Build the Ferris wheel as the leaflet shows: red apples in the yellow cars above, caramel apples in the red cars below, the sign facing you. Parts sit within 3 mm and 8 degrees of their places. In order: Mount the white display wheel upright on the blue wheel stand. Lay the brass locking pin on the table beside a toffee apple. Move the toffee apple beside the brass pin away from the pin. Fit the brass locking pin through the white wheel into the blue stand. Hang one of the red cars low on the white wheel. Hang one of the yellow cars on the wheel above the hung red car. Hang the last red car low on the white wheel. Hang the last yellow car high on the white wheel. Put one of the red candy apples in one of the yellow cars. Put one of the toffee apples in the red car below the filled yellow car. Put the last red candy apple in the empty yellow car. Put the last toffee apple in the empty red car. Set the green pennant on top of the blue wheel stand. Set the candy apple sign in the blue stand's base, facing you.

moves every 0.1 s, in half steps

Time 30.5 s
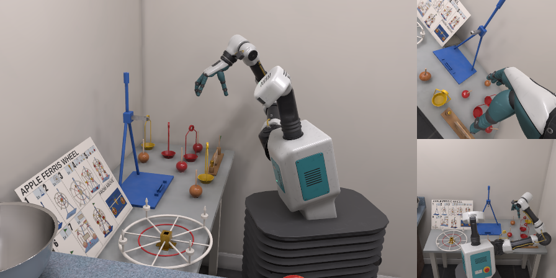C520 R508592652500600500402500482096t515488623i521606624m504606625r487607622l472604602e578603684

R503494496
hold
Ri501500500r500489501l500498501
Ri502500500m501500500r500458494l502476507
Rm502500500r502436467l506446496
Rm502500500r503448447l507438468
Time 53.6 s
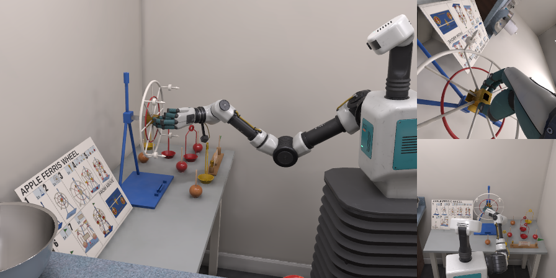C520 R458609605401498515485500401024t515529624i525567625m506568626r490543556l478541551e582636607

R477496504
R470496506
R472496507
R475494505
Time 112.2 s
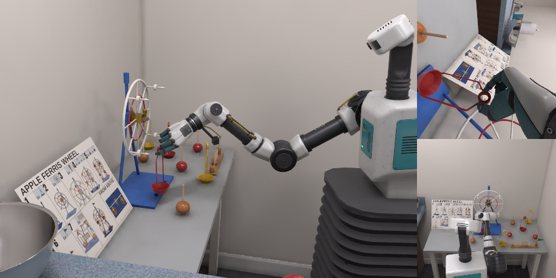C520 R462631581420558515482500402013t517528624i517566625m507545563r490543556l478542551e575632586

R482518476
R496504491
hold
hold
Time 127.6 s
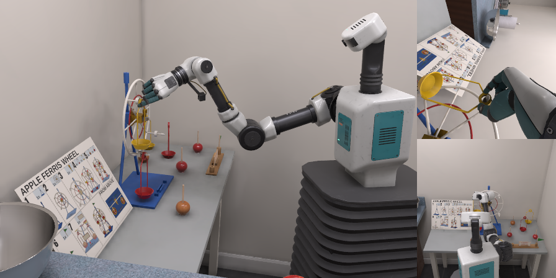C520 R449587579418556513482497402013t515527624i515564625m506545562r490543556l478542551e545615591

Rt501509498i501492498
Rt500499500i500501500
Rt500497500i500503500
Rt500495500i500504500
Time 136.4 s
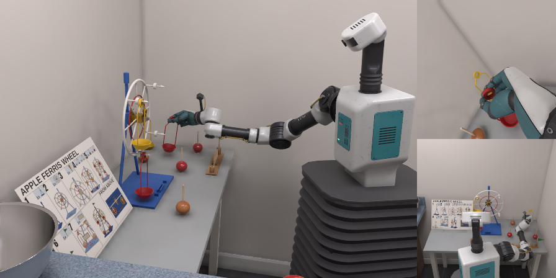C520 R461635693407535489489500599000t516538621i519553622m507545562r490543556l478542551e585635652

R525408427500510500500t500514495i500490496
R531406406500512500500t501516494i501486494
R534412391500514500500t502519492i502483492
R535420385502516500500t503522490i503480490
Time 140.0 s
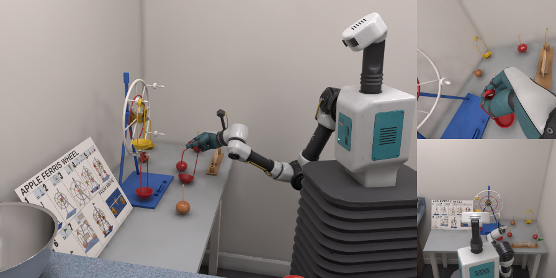C520 R487642627411544488492511599000t514539623i518552623m507546562r490543556l478542551e600662611

R476494489507500483500
R470496486508500479500
R476500487506500481500
R487498493504500489500
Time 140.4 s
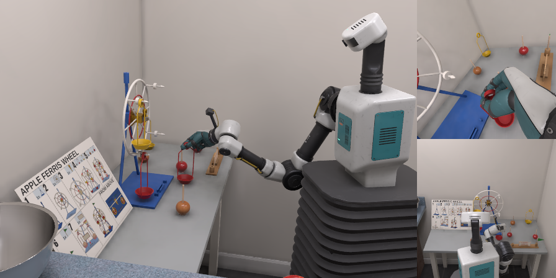C520 R481643625418556490493507599000t514539622i518552623m507546562r490543556l478542551e590660605

R496498497
hold
hold
hold
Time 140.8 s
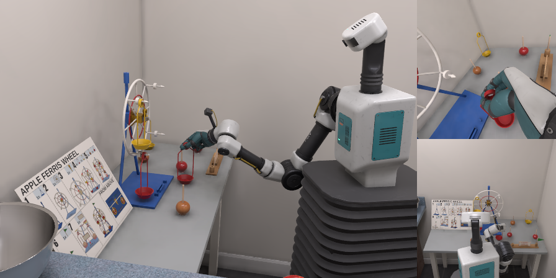C520 R481643625418556490493507600000t514539622i518552623m507546562r490543556l478542551e589659605

R503496496
R503498495502500500500
hold
R502500498
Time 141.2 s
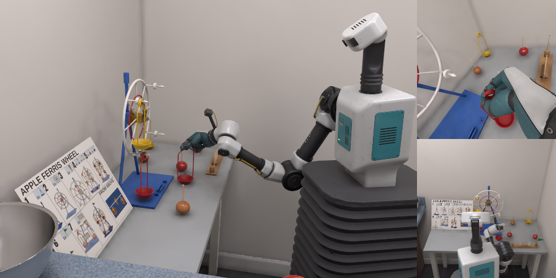C520 R481643625418556491493506600000t514539622i518552623m507546562r490543556l478542551e589659604

R502500498
hold
hold
hold
Rt502510497i500492497
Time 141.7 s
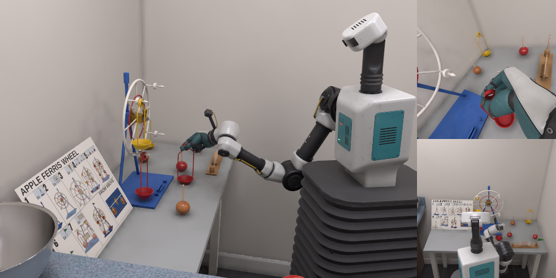C520 R481644625418556491493506600000t514539623i518552623m507546562r490543556l478542551e590660604

Rt501500500i500499500
Rt500498500i500502500
Rt500496500i500504500
Rt500489500i499512500m500500502r500499502l500499501
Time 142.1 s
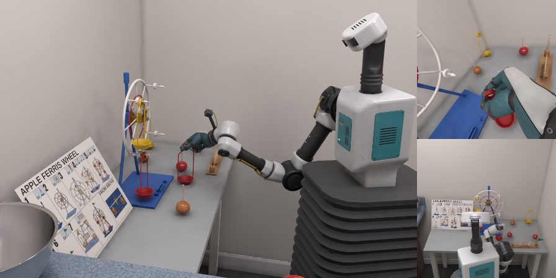C520 R481644625418556491493506600000t514536623i518555624m507545562r490543556l478542551e590660604

Rt501477501i499524501m500497505r501497503l501498505
Rt501481501i498520501m500498508r500498506l500499503
Rt501488501m500498508r500499504l501499506
Rm500500506l501499504
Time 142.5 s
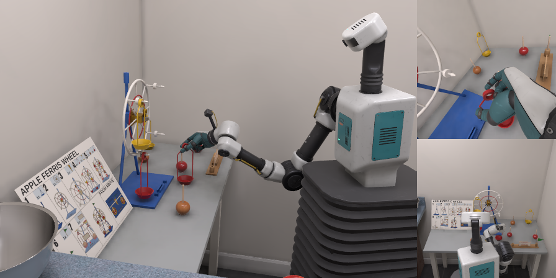C520 R481644625418556491493506600029t515516624i516577625m507543571r490541561l478540556e590660604

Rm500501504r500500502
Ri499501500r500500502l500499502
Rr500500502
Rr500500502
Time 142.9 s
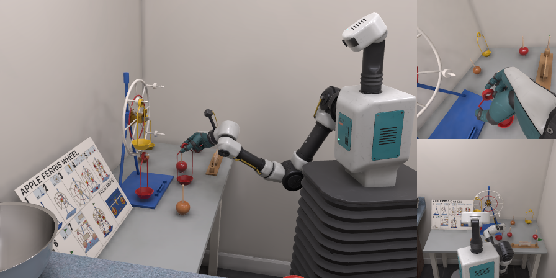C520 R481644625418556491493506600031t515515624i515578625m507544574r490540563l478539559e590660604

Rr500500502
Rr500500502
hold
Rr500500501
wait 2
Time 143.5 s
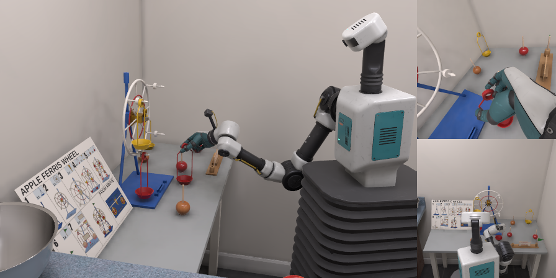C520 R481644625418556491493506600031t515515624i515578625m507544574r490540566l478539559e590660604

R522482500
R544468503
R558458505
R554460505504496499500
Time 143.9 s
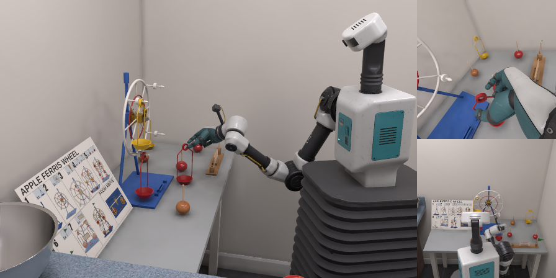C520 R490638626418556491493506600031t515515624i515578625m507544574r490540566l478539559e593661606

R538466502520484494500
R521474496535472487500
R507480493544464482500
R504480493549460481500
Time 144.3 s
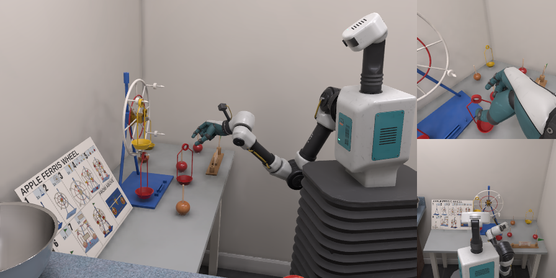C520 R494634625426567490471483594031t515515624i515578625m507544574r490540566l478539559e595661610

R502482490549458479500
R500482490551458480500
R498484489551458482500
R498486489551458482500
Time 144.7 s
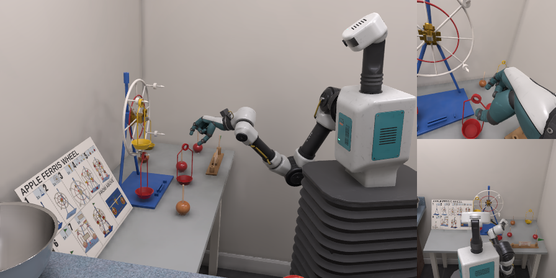C520 R494631624439579496442459570031t515515624i515578625m507544574r490540566l478539559e595660615

R498488489551458480500
R496486489551458480500
R496488489551460482500
R496490487551460480500
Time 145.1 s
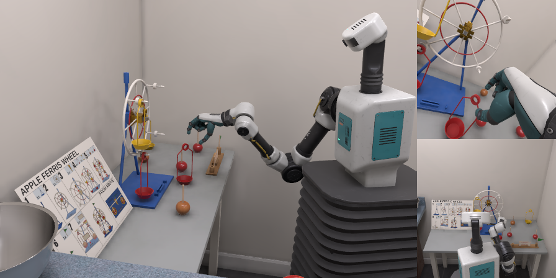C520 R493630623451586511420450532031t515515624i515578625m507544574r490540566l478539559e592658619

R496492487549460479500
R495492487549458479500
R492494488551458480500
R492496488551460480500
